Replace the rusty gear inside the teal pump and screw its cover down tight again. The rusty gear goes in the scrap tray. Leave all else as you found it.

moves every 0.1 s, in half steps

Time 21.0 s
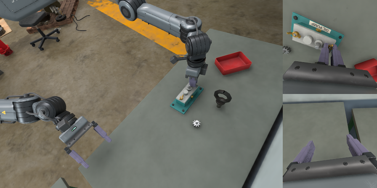C552 R439627287559562448442488419094e319571311 L531648367500600500538500592013e473578429

L500500500500396500500
L498500499500396500500
L498500499498396499500
L498500499498396499500
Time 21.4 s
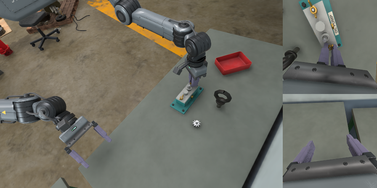C552 R439627287559562448442488419094e319571311 L531648367500600500461500592013e467581429

L498500499500396500506
L498500499500396500500
L500496497500404500500
L500482497500440500500
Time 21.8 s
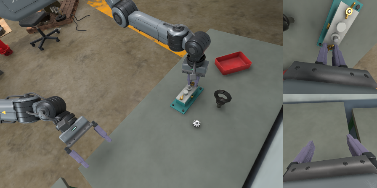C552 R439627287559562448442488419094e319571311 L531648367499600500407499538019e464582426

L500470497
L500478500
hold
hold
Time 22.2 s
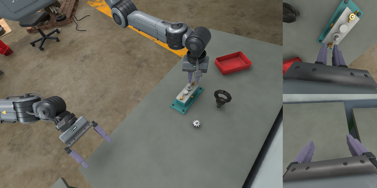C552 R439627287559562448442488419094e319571311 L531644367500600500404499529019e463582427

hold
L501500498498546499500
L501500498498592499500
L500500500500608500500
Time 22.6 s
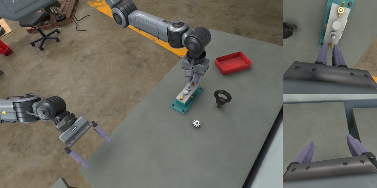C552 R439627287559562449442488419094e319571311 L531644367500600500426500568019e464583427

L500500500500610500500
L501500498500610500500e521490506
L500500500500608500500
L502500501500608500500
